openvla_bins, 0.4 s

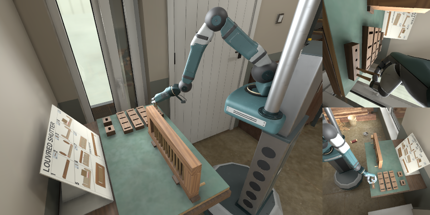R -39 -44 1102, -42 14 90, -84 33 -44, 0, tips 18 35 106, 19 55 108, 6 43 68. Base. Camera 649, -5 -85 -53

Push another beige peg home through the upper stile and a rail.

130 121 117 109 136 133 1 128 128 128 128 128 128 128 128 126 128 128 128
